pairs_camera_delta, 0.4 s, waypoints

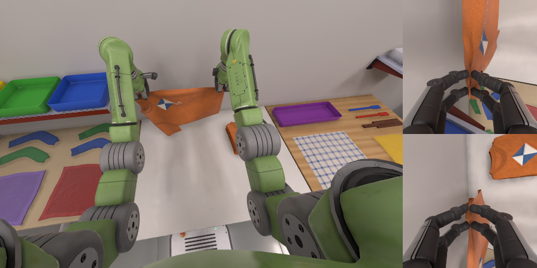R 92 -226 704, -5 20 98, 13 97 -19, 0, tips 19 -9 144, 18 7 143, -18 9 144, -18 -7 144. L -263 -186 676, -6 19 98, 13 97 -19, 1, tips 18 9 144, 18 -8 144, -18 -9 144, -18 8 144. Base. Head -8 55. Camera 1612, 0 -57 -82

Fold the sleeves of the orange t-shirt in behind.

R: position x=-1 y=-13 z=-5 rotation rx=+1.4 ry=-0.3 rz=+0.2 thumb thumb_x=+0 thumb_y=+21 thumb_z=-12 index index_x=+0 index_y=-29 index_z=-19 middle middle_x=+0 middle_y=-32 middle_z=-20 ring ring_x=+0 ring_y=+31 ring_z=-20 | L: position x=-2 y=-13 z=-6 rotation rx=+1.2 ry=+0.0 rz=+0.0 grip=-1 thumb thumb_x=+0 thumb_y=-22 thumb_z=-13 index index_x=+0 index_y=+31 index_z=-20 middle middle_x=+0 middle_y=+32 middle_z=-20 ring ring_x=+0 ring_y=-32 ring_z=-20 | base forward=+0 left=+0 turn_left=+0.0
